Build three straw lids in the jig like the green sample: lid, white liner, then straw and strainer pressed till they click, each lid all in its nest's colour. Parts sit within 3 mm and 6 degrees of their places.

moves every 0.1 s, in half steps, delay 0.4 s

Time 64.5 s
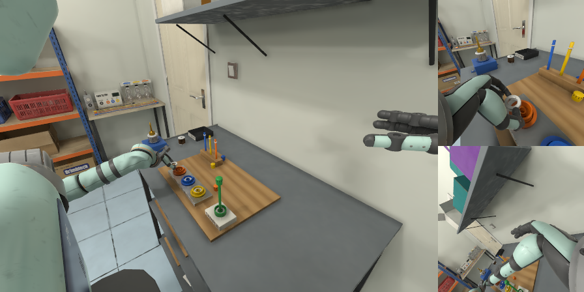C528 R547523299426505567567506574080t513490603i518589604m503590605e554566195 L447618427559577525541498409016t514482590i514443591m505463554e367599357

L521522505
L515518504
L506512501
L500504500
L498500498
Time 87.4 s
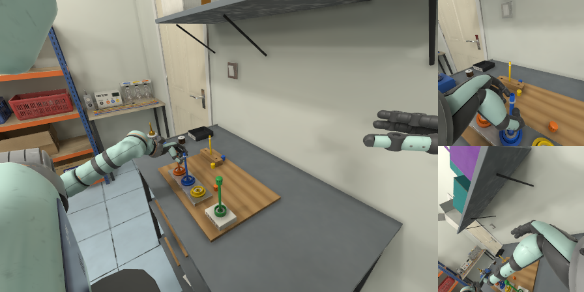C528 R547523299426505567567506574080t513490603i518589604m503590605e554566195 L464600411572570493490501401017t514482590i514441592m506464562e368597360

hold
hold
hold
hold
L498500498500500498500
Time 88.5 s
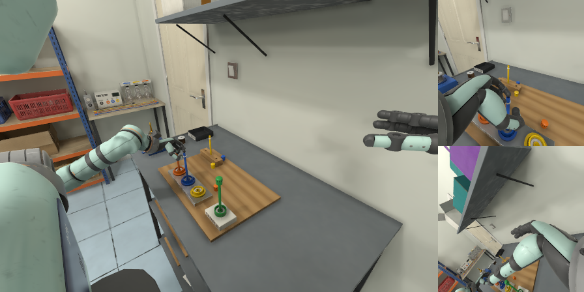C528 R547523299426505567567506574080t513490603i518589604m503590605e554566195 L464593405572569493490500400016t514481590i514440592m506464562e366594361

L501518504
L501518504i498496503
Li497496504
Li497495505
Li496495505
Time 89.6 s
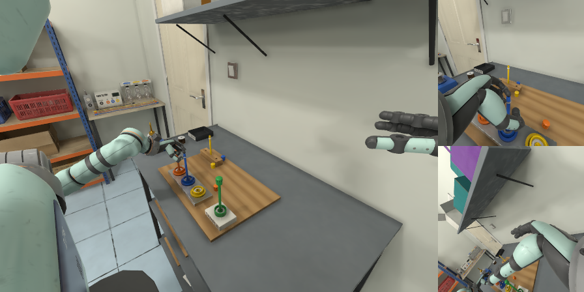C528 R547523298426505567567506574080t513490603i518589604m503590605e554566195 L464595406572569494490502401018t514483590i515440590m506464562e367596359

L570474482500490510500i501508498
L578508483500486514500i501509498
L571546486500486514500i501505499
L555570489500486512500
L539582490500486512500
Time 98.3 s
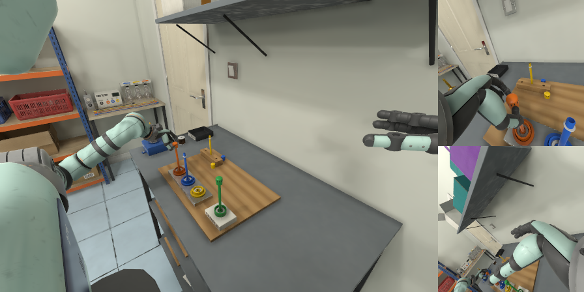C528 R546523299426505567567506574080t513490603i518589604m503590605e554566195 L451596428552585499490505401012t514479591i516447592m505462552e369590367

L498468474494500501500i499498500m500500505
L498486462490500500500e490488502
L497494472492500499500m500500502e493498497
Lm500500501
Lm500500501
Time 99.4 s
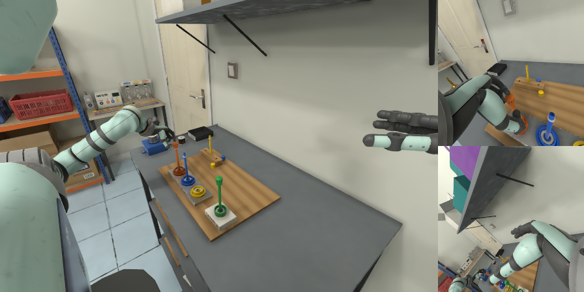C528 R547523299426505567567506574080t513490603i518589604m503590605e554566195 L451590422552585494490499401023t513485590i514436592m505464562e367585368

L498496498
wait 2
L501502496502500502500
L501506496
L502508498
L500510500
L500512500
L500514500
L500516502
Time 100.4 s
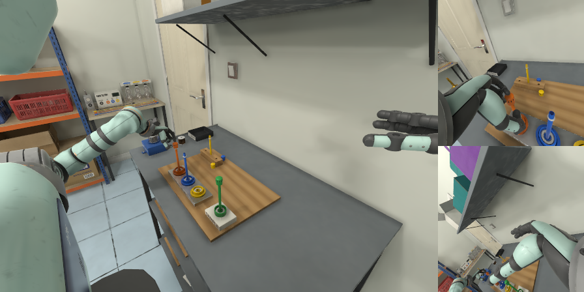C528 R547523299426505567567506574080t513490603i518589604m503590605e554566195 L451591422551586495490500401023t513485590i514436592m505463562e367586368

L500516502
Li498497503
Li498496504
L498514502i497496505
Li497495505
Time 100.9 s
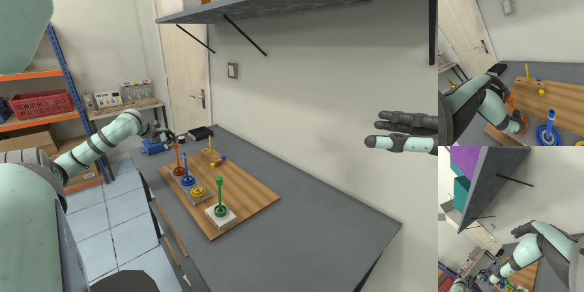C528 R547523299426505567567506574080t513490603i518589604m503590605e554566195 L451592422552585496490502401022t513485590i515438589m505463562e367587367

Li497495506
L500510500t500498500i498498504
L498494498t500497500i499500502m500500499
L498480498t500494499i500503500m500500497
L498470498t501493499i501506499
L506468509498502498500m500500497
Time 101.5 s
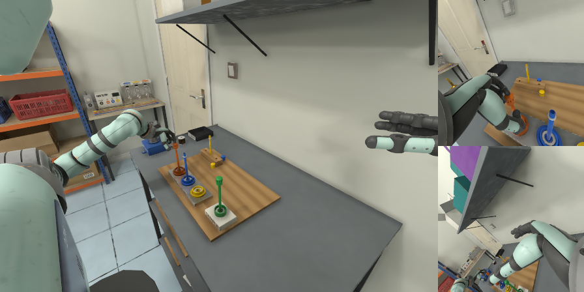C528 R547523299426505567567506574080t513490603i518589604m503590605e554566195 L451592422552586497490502401021t513485590i514439589m505463562e367588367

L527478538499508494500t500502501i499498501m500500503e537496528
L543494566498512490500i499496501e560510535
L551512579498514490500e568516533
L551524579500514490500t500502500e572518529
L549528577500512490500e575516526
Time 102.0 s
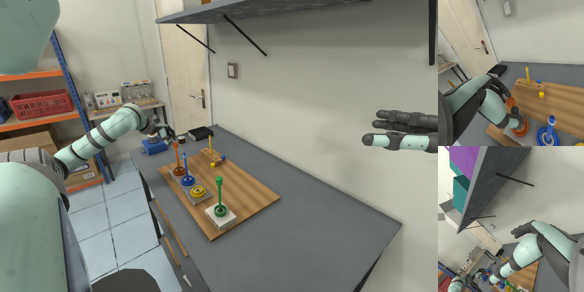C528 R546523300426505567567506574080t513490603i518589604m503590605e554566195 L452588423552585494489500401012t514478590i515443590m505463559e367583370

L547530575500512490500e581510525
L549532573498514490500e589502526
L546528569498512490500
L540522560501510492500
L532516545501506494500
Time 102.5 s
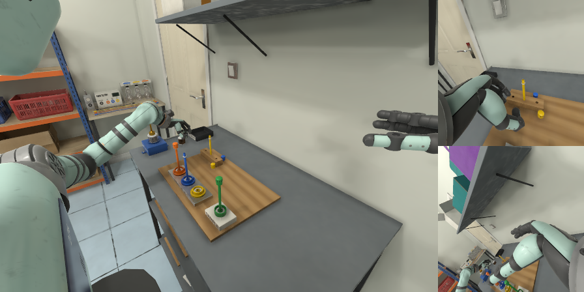C528 R547523300426505567567506574080t513490603i518589604m503590605e554566195 L465591443558580486477499403018t514482591i514440591m505463563e385586379

L521508529501504496500
L511502516502502498500
hold
L500496500500500500500
hold
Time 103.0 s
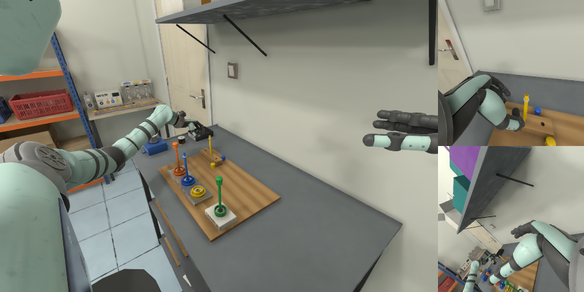C528 R547523300426505567567506574080t513490603i518589604m503590605e554566195 L477598461562575477466500406018t514482590i514439591m505463563e407583386

hold
L517518491t500496500i500504500
L534538486t501495500
L534538486i501505500
L526526488i500505500
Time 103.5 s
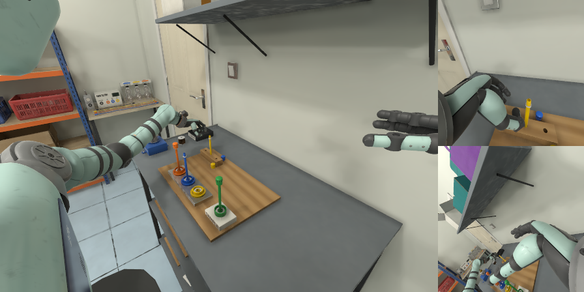C528 R546523299426505567567506574080t513490603i518589604m503590605e554566195 L479599463562574476465500406018t514482590i514439591m505463563e411581387

L515516491t500498500i500505500
L507508493i501505500
Lt500498500i501505500
L500498498t500497500i501505500
L500498498t500497500i500505500
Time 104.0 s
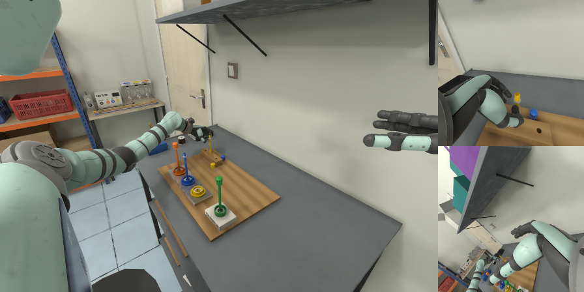C528 R547523299426505567567506574080t513490603i518589604m503590605e554566195 L485607461562575476465500406010t515477591i514445591m505463563e415584385

Lt500496500i500505500
Li500505500
Lt500501500i500501500
Lt500499498i500502498m500500498
Lm500500497
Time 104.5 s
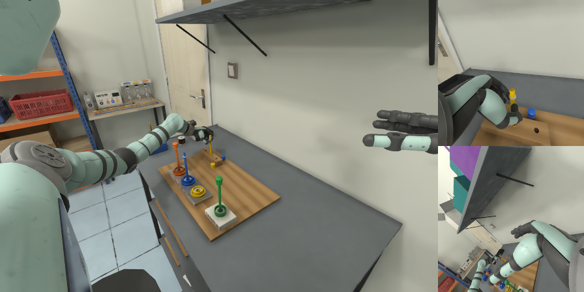C528 R546523299426505567567506574080t513490603i518589604m503590605e554566195 L487608460562574477465500406003t515474591i516452591m505463563e416585385

Lt501496499i501503499m500501500
Lm500501500
Lm500501500
Lt500497499m500501500
Li500503498
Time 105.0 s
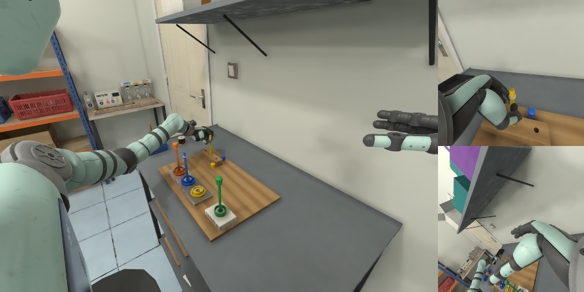C528 R547523299426505567567506574080t513490603i518589604m503590605e554566195 L487609460562575477465500406001t515473590i516455591m506463561e416585385

Lm500501500
hold
hold
hold
hold
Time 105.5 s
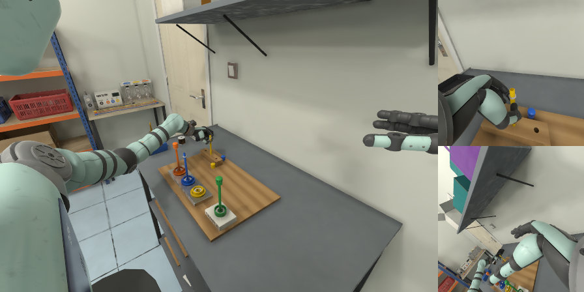C528 R547523299426505567567506574080t513490603i518589604m503590605e554566195 L487609460562575477465500406000t515472590i516455592m506465561e416585385

L498482498
L498466498
L500448498
L498438490
L491446455
L486464415500500498500
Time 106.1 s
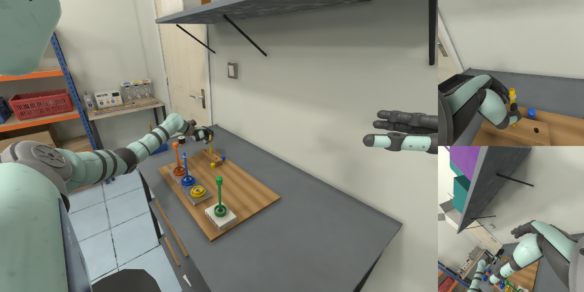C528 R547523299426505567567506574080t513490603i518589604m503590605e554566195 L487607460562575477465500406000t515472591i516455592m506465561e415584385

L483476395
L482480389500500498500
L482484391500502498500
L482486393500502498500e444526467
L482488393500502498500e452524465
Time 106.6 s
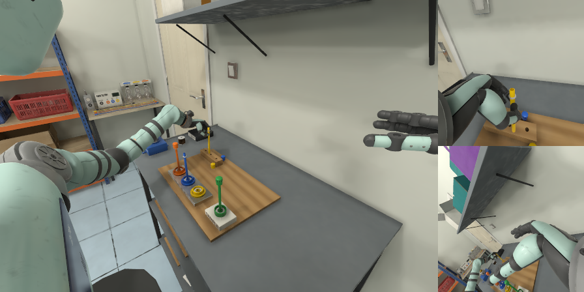C528 R547523300426505567567506574080t513490603i518589604m503590605e554566195 L485595452563575477465500406000t515472591i516455592m506465561e406586384

L482488391e454518467
L482490391
L483492395500502498500
L485494409
L488496427
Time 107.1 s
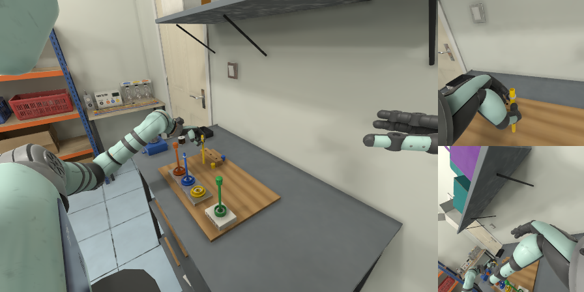C528 R547523299426505567567506574080t513490603i518589604m503590605e554566195 L481591422564574479466502406000t515472591i516455592m506465561e388594375

L492496449
L493496469
L495498485
hold
hold
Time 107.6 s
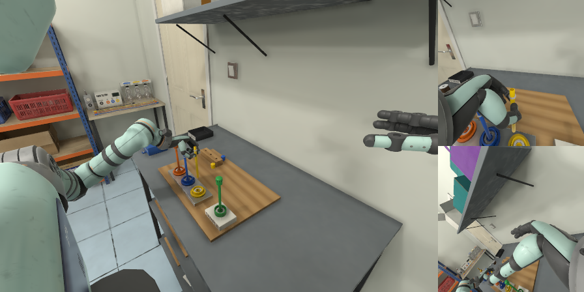C528 R546523299426505567567506574080t513490603i518589604m503590605e554566195 L477590397564574479465503406000t515472591i516455592m506465561e378597367

hold
L500526500502500498500
L500552502e503542459
L500546500
L500532498
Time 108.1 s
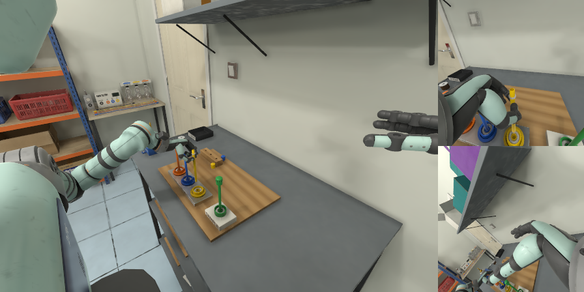C528 R547523299426505567567506574080t513490603i518589604m503590605e554566195 L476590393564574478465502406000t515472591i516455592m506465561e377597366

L500522498
L498516498
L498512498
L498508500
hold
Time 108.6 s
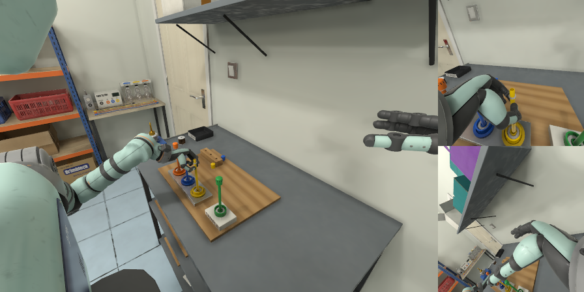C528 R547523299426505567567506574080t513490603i518589604m503590605e554566195 L477600393565573478465503406000t515472591i516455592m506465561e377604359

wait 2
Lt500499499i500501499
L500496498t500499500i500501500
Lt500501500i500499500
L498496498t500502500i500498500
Lt500503500i500497500
L498494500t500503500i500497500
Lt499508500i498490500m500499500
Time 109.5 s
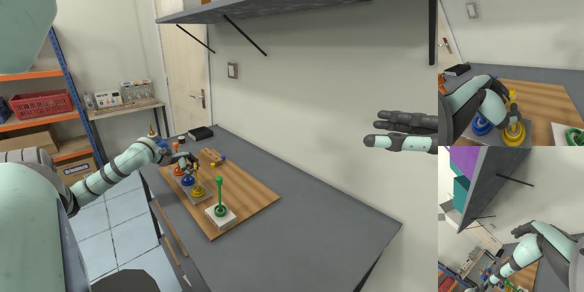C528 R547523299426505567567506574080t513490603i518589604m503590605e554566195 L477603393565573478465503406000t514473590i516455592m506465561e377605357

L498492498t499508501i498489500m500499501
L498482498t500504500m500498501
L500472498
L499458494
L496450490
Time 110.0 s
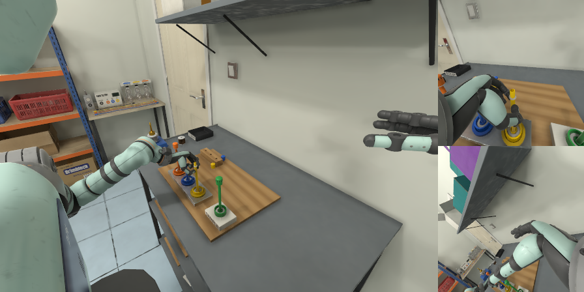C528 R547523299426505567567506574080t513490603i518589604m503590605e554566195 L476603393565573478465503406007t514477590i515449592m506465561e377605358

L491464479498500500500
L489484469494500503500
L492494477
hold
hold
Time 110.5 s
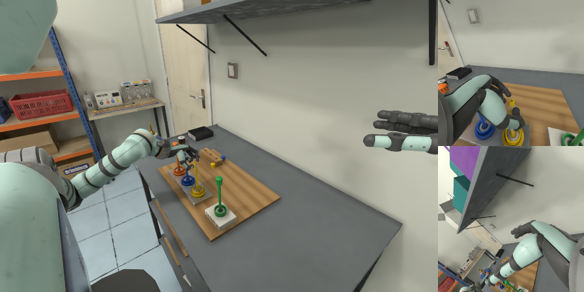C528 R547523299426505567567506574080t513490603i518589604m503590605e554566195 L476594392565573479465504406017t514481591i514441592m506463562e377601363

hold
L498502498498502498500
L497508496
L497510496498500498500
L498512498i500499500
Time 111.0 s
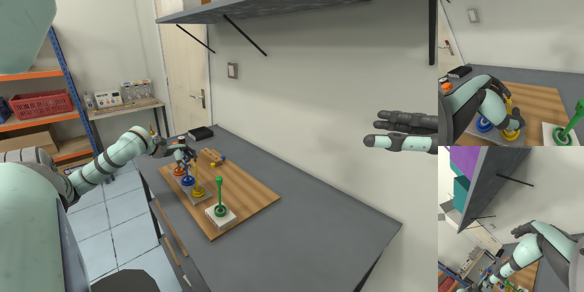C528 R547523299426505567567506574080t513490603i518589604m503590605e554566195 L475593388564573477465501406017t514481591i514441592m506463562e376599363

L500516502
L500518502e506514489
L500520502i498496503
L501520504
Li497494505
